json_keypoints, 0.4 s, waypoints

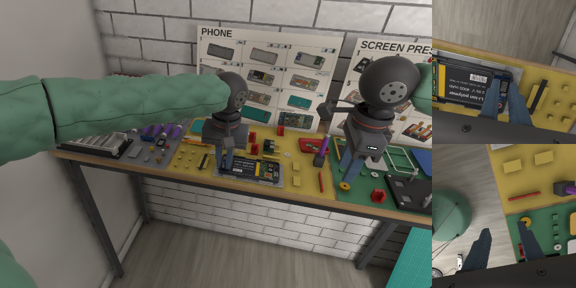R 661 167 103, 0 0 -100, 100 2 0, 40. L 687 452 30, 0 0 -100, -3 100 0, 14. Camera 190 362 488, 77 17 -62, 24 -97 3
{"right": {"points": [661.0, 167.4, 222.8, 631.0, 166.5, 102.8, 690.9, 167.9, 102.8]}, "left": {"points": [687.3, 451.8, 149.9, 686.8, 468.8, 30.0, 688.0, 435.1, 29.9]}}

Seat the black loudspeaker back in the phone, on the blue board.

{"right": {"points": [661.2, 167.5, 222.7, 631.1, 166.6, 102.7, 691.0, 167.9, 102.7]}, "left": {"points": [687.0, 451.7, 147.7, 686.3, 476.2, 27.7, 687.9, 427.5, 27.7]}}
